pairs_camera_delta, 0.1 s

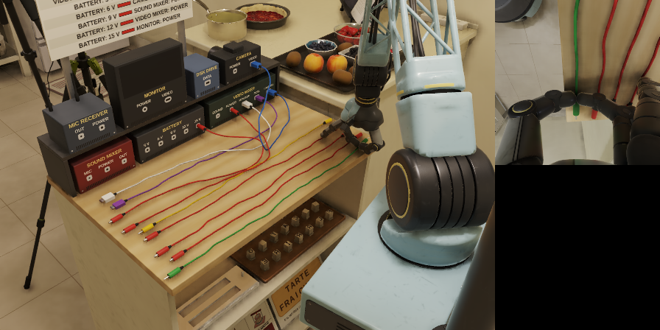R 336 -56 1471, 6 69 72, -69 -50 53, 0, tips 0 -14 157, 30 110 168, 0 8 159, -30 108 169. Camera 832, 0 -81 -59

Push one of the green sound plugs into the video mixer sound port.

position x=-5 y=-13 z=-15 rotation rx=+0.0 ry=+0.0 rz=-0.1 grip=+1 thumb thumb_x=+0 thumb_y=+3 thumb_z=-1 index index_x=+0 index_y=-3 index_z=+1 middle middle_x=+0 middle_y=-3 middle_z=-1 ring ring_x=+0 ring_y=-4 ring_z=+2
